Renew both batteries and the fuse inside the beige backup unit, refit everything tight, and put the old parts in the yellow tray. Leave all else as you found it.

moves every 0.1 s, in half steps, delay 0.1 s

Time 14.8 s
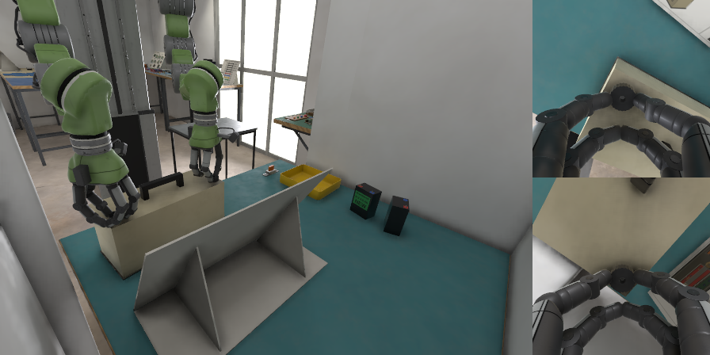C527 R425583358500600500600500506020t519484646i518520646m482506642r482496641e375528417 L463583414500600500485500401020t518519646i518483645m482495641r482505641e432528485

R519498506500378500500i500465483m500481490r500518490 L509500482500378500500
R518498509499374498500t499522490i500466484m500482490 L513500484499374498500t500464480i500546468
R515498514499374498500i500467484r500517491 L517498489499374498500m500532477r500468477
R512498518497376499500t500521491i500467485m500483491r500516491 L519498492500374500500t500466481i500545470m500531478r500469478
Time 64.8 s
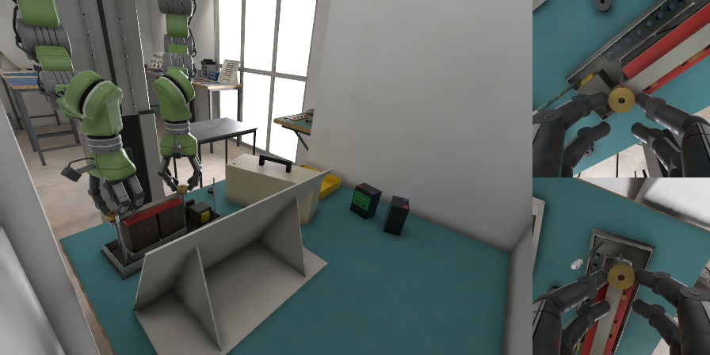C527 R420589375500600500408500538025t518480647i518521647m482519647r482480646e367534430 L446589409500600500402500480025t519520647i518479646m482481647r482519646e426520484

Rt500508497i500490497m500491497r500508498 Lt500485494i500520492m500519492r500481492
Rt500522490i500470486m500473486r500527487 Lt500472485i500538479m500535479r500465479
Rt500533482i500456473m500460473r500539474 Lt500464479i500546469m500541470r500459470
R498498501500494500500t500533481i500456472m500467477r500533477 L499498503500494500500t500466481i500544472m500531478r500470479
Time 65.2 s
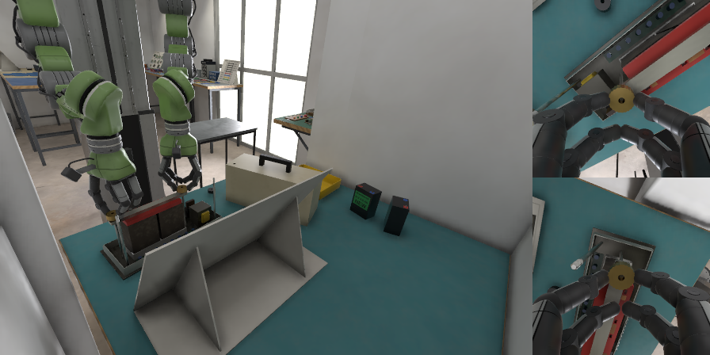C527 R420589375500600500408500538021t518482646i518519646m482505641r482494642e367534430 L446589409500600500402500480021t519518646i518482646m482495641r482505641e426520484

R492498503500458500500t500531484i500458475m500474483r500527483 L494498499500458500500m500530479
R486498505500420500500t500529485i500460477m500476485r500525485 L488498496499418498500i500543473m500529480r500471481
R481498504500392500500t500528486i500461478m500477486r500524486 L485498493499392498500t499468482
R480498499500382500500t500527487i500462480m500478487r500523487e495496503 L488498489500382500500e499500488
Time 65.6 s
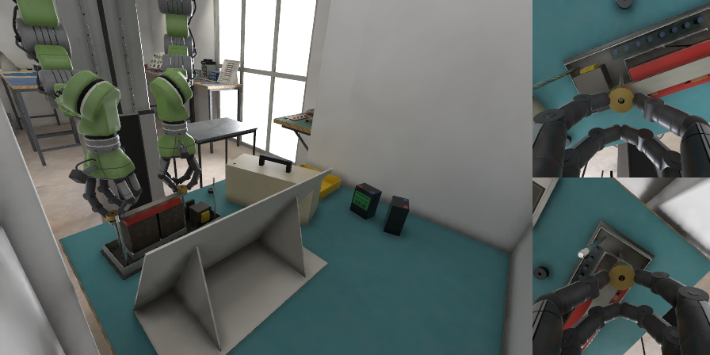C527 R418589375500600500400500501020t518483646i518519646m482504641r482494642e366533431 L444589409500600500417500444020t519518646i518482645m482495641r482505641e426521484

R481498494500378500500t500526487i500463480m500479487r500522487e497502499 L491498487500376500500t500468483i500542474m500528481r500472481e500498486
R484498491500378500500t500526488i500464481m500479488r500521488 L493498486500376500500t501469483i500541475m500528482r500473482
R488498489500384500500t500525488i500465482m500480489r500520488 L497498485500384500500t501469484i500541476
R492498488500398500500t500524489m500481490r500519489 L501498487500398500500i500540476m500527483r500474483
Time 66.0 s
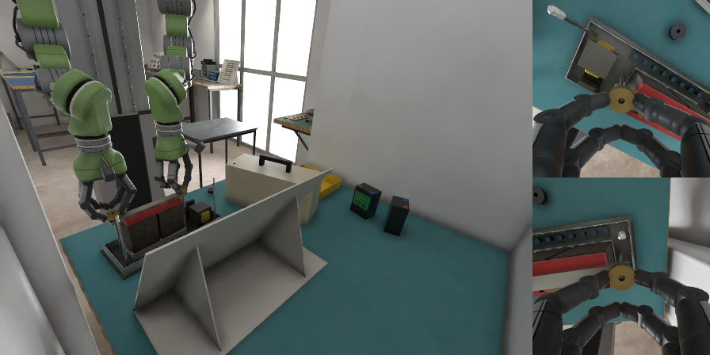C527 R415589373500600500435500424020t518483646i518519646m482504641r482494642e364533431 L442589405500600500489500401020t519518646i518482645m482495641r482505641e426522481

R495498493500436500500i500466483 L501498494499436498500
R499498498i500467484m500482490r500518490 Lt500471485i500539477m500526483r500475484
L499498503498496501500i500539478m500525484
Rt500523490i500468485m500483491r500517491 Li500538478
